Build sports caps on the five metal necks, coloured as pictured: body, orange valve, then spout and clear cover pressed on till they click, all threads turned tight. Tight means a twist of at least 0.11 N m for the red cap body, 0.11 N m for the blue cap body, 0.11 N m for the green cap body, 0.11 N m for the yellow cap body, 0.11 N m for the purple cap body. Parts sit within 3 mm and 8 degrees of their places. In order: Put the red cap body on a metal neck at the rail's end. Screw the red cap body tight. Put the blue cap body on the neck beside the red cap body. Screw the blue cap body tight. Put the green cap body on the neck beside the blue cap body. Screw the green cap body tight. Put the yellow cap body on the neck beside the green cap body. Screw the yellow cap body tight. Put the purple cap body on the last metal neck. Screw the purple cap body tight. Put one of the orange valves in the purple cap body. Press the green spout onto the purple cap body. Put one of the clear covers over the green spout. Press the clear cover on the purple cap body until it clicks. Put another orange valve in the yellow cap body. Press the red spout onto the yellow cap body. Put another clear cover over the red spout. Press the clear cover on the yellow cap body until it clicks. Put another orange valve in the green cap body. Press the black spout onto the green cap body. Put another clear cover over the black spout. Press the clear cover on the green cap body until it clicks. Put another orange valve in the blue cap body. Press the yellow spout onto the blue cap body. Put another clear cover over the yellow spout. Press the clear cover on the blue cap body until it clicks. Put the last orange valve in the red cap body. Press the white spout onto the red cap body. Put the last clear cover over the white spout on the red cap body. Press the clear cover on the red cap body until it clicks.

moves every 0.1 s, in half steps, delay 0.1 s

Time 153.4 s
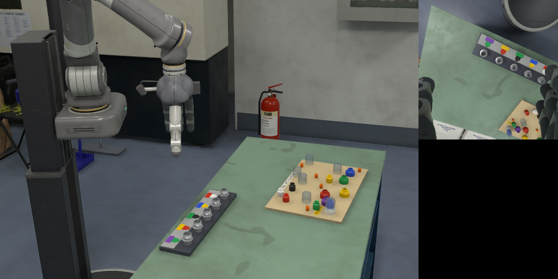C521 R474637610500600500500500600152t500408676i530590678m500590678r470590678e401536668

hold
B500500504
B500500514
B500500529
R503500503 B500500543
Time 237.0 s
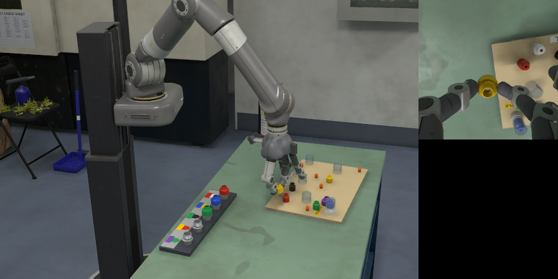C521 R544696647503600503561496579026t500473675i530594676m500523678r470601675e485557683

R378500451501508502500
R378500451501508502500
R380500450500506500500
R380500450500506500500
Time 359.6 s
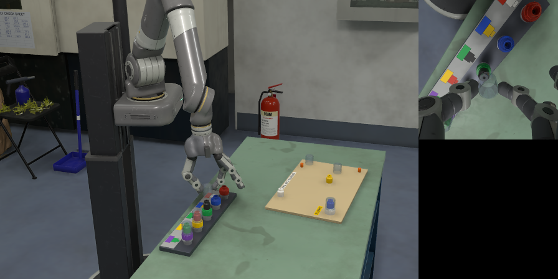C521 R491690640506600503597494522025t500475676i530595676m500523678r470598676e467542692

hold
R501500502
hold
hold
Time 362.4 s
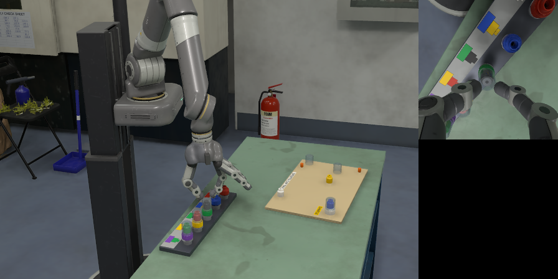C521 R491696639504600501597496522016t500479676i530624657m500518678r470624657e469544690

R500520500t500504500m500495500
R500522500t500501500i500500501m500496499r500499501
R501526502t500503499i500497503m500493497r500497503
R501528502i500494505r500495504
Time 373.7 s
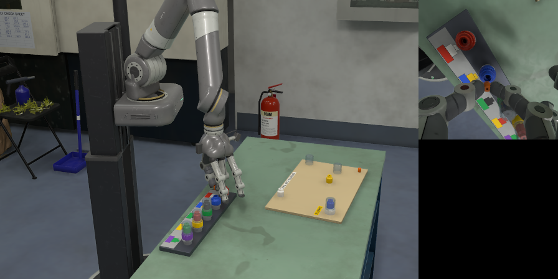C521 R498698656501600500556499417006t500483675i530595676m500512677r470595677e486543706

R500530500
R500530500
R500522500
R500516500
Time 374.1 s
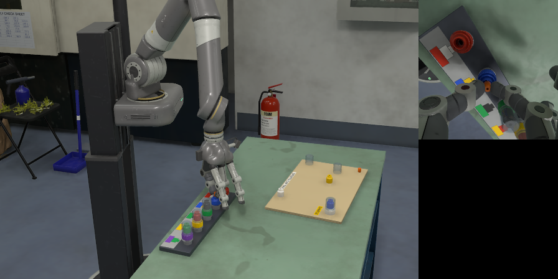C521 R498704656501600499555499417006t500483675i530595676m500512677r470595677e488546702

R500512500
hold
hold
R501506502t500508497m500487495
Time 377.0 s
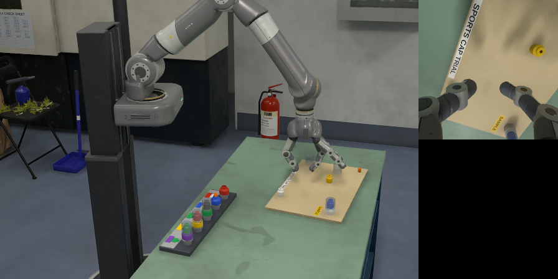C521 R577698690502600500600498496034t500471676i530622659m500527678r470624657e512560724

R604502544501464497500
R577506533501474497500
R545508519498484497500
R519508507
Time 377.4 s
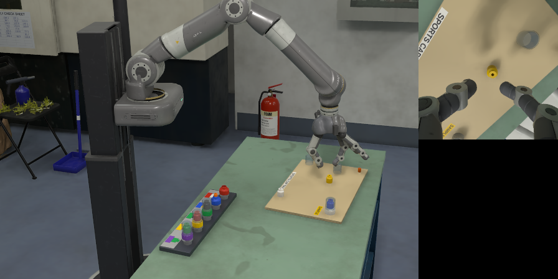C521 R597699699502600501598498520034t500471676i530622659m500527678r470624657e520571727

R506506501501498497500
hold
hold
hold
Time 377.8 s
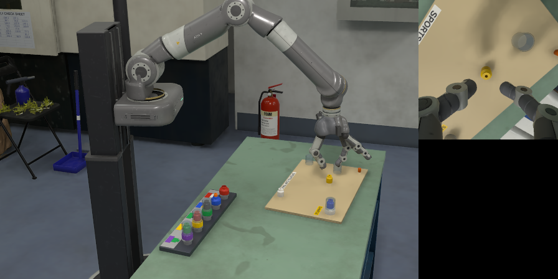C521 R599700699503600501597496522034t500471676i530622659m500527678r470624657e522573727

hold
R499508498
R499518498
R500532500
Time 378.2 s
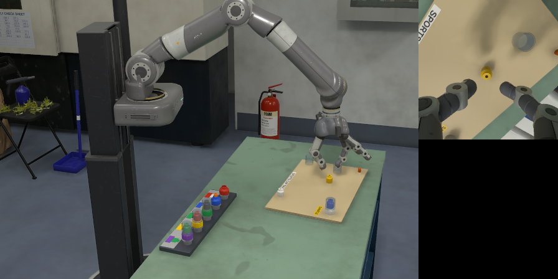C521 R598702699504600501597496522034t500471676i530622659m500527678r470624657e522573726

R501542502
R498542501
R500532500t500504500i500503497m500496500
R500520500t500505500m500495500
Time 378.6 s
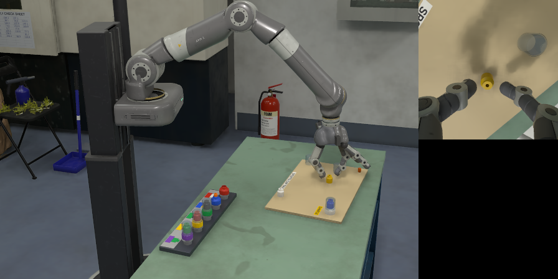C521 R598710699503600501597497522034t500471676i530622659m500527678r470624657e524577726

R500512500t500505500m500495500
R500506500t500505500i500503497m500495500
R500504500t500505500m500495500
Rt500505500m500495500
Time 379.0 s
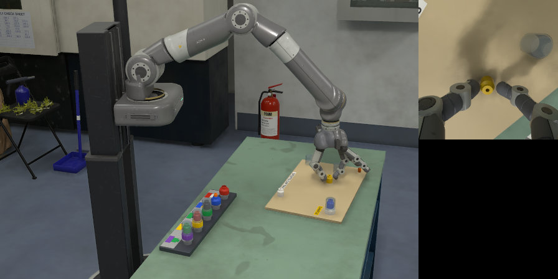C521 R598712699504600501597496522022t500476676i530621660m500521678r470624657e525579725

Rt500505500m500495500
Rt500502499i500503497m500496498r500500501
Rt500505498i500501499m500491496r500496504
Rt500508496i500496503m500486494r500493506
Ri500493505m500487495r500493506
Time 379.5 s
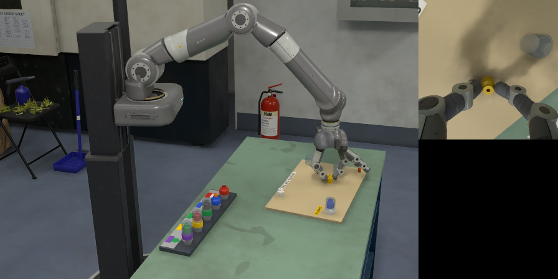C521 R598713699504600501597496522017t500479676i530620661m500519678r470624658e525579725

Rt500509497i500493505r500492506
Rt500508497i500496503r500492506
Ri500499500r500492506
Ri500501499r500492505
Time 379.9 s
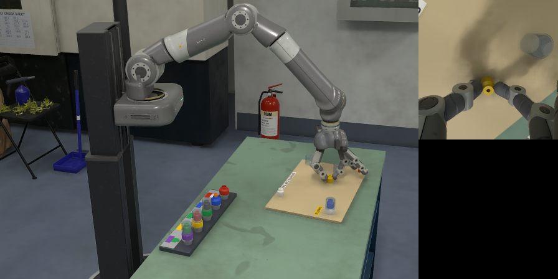C521 R598713699504600501597496522016t500479675i530608671m500519678r470614665e525580725

R500498500i500501499r500492505
R500488500r500492505
R497472499r500492504
R484448493
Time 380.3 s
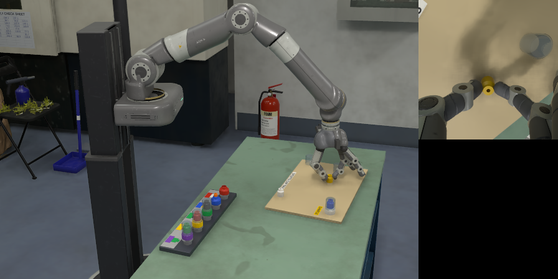C521 R598712699504600501597496522016t500479675i530604673m500519678r470605672e525579725

R464430484
R433426471r500495502
R405434460
R385454451
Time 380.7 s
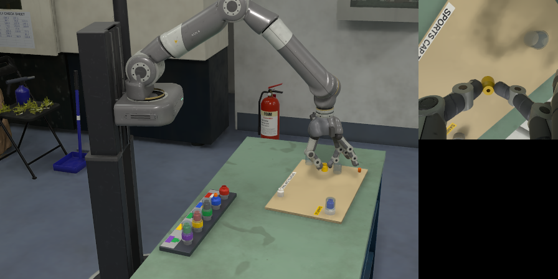C521 R590698696504600501597496522016t500479675i530603673m500519678r470598675e517566725

R378478446
R375494446
R373498447
R373500447
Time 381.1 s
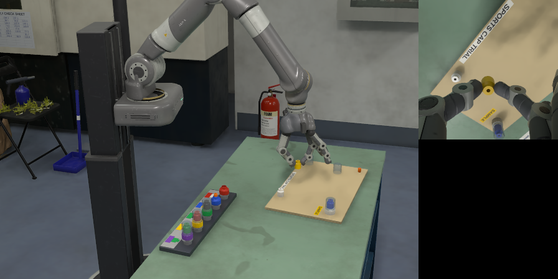C521 R564692685505600501597495522016t500479675i530603673m500519678r470595676e502551719

R375500446
R375500446e445472473
R375500446e445476473
R373500447e443480469
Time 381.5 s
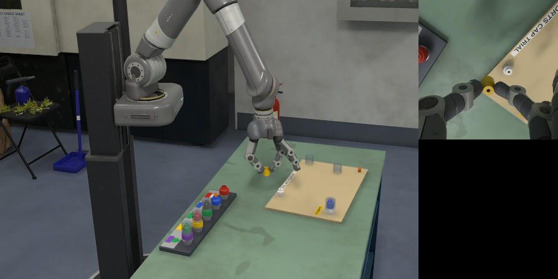C521 R536692673505600501597495522016t500479675i530603673m500519678r470595676e489543711

R375502446e445482468
R384502449e450488468
R397502455e454492472
R424506469e470498478
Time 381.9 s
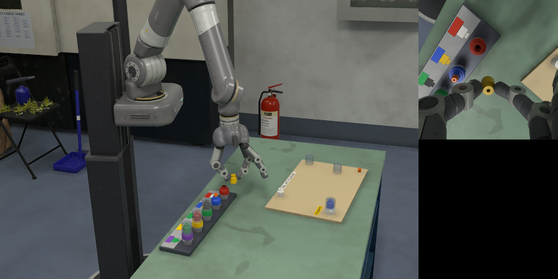C521 R509692661505600501597495522016t500479675i530603673m500519678r470595676e476539704

R453510482e485502483
R480508491e498504489
R493506497e504504495
Re504502500
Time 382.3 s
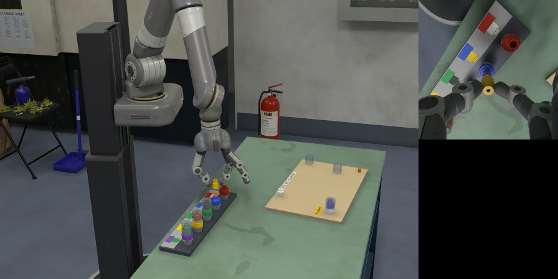C521 R498693656504600501597496522016t500479675i530603673m500519678r470595676e471539700

hold
hold
hold
R503508501t500510496m500483494r500501499
R503516501t500518493i500507496m500472488r500504498
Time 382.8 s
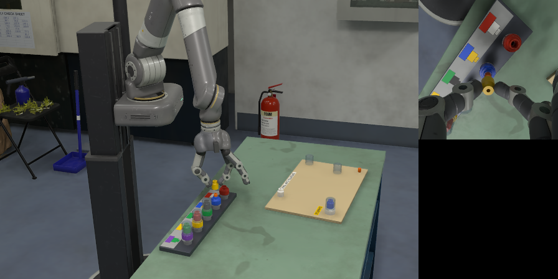C521 R498694656504600501597496522016t500479675i530603673m500519678r470595676e472539700

R500526500t500523490i500506496m500465482r500503499
R500532500t500524489r500501500
R500530500i500501499m500465482r500498501
R500522500i500497502r500497501
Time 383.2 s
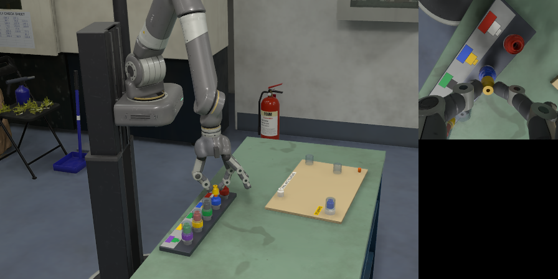C521 R498699657504600501597496522014t500480675i530608670m500517677r470598675e474542696

R500518500i500496503
R500516500
R500516500i500499500
R500518500i500502499
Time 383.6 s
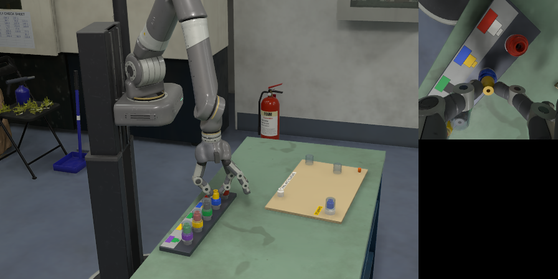C521 R498703656504600501597496522014t500481675i530606672m500517677r470595676e475544693

hold
Ri500498501
Ri500499501
hold
R500516500t500517493i500499500m500472487
R500508500t500506498i500499501m500490497
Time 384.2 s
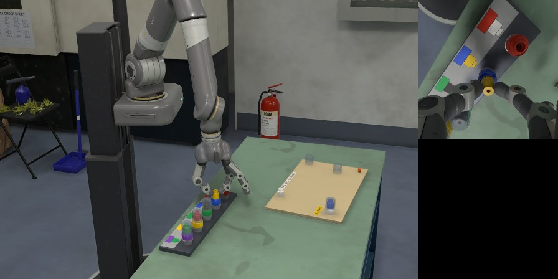C521 R498703656504600501597496522014t500481675i530606671m500518677r470595676e475544693

R500500500t500499500m500501500
R500500500t500498500m500502500
R500500500t500497500m500503500
Rt500496500m500503500
Rt500492500i500508495m500508500r500514493
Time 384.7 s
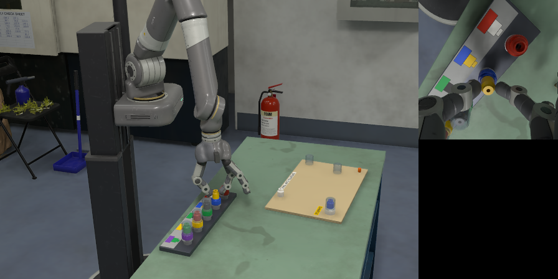C521 R498702656504600501597496522020t500477675i530605672m500521678r470595676e475544694

Rr500517491
Rt500496501i500514489m500504501r500520488
R500490500i500512490r500517488
R500478500r500513490
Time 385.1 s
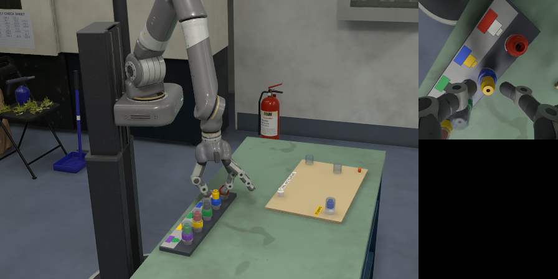C521 R498702656504600501597496522033t500471676i530615665m500527678r470613666e475544694

R508470509i500507494
R521470522r500504497
R546480544
R570494565t500498500m500502500r500501499
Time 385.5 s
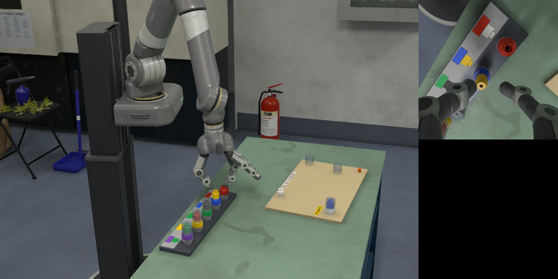C521 R501696660504600501597496522033t500471676i530624658m500527679r470624657e474541699

R589500579t500495500m500505500
R597500588502500499500
R597500593
R597500593
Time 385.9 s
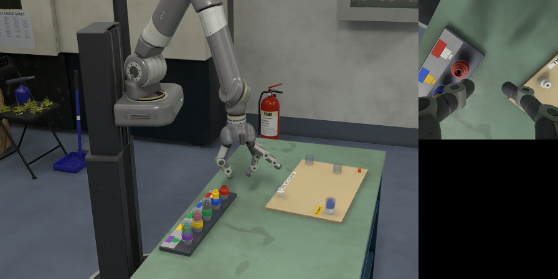C521 R521696678504600501597496522041t500467676i530624657m500531679r470624657e482540709

R599500592e548512562
R599500592
R599500592
R599500592
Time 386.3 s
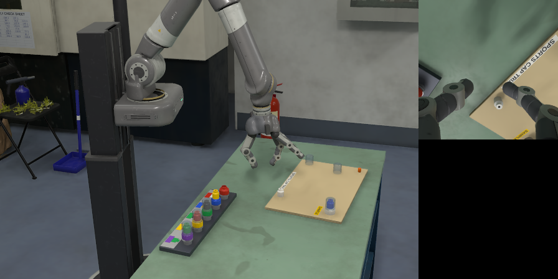C521 R543696698504600501598496522043t500466676i530624657m500532679r470625657e493543723

R599500592501500497500
R599500592
R598498590
R598500590
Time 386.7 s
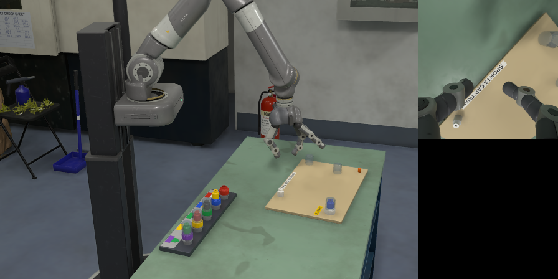C521 R564696718504600501598496522043t500466676i530624657m500532679r470625657e502548735

R593504586
R583508578
R562514558
R539518537
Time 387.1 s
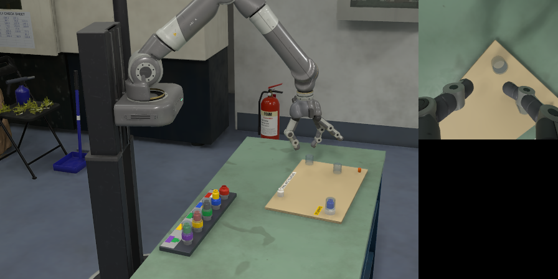C521 R584697736504600501597496522043t500466676i530624657m500532679r470625657e511557746

R519516516
R508510505
R500506500
hold
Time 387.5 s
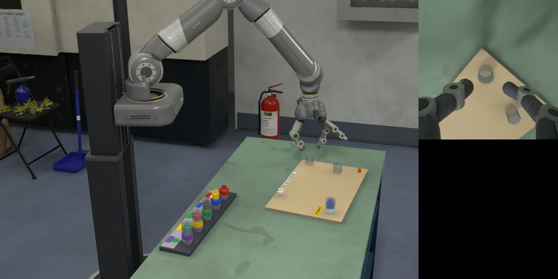C521 R588700740504600501597495522043t500466676i530624657m500532679r470625657e514562749

R499500498
hold
hold
hold
R500508500
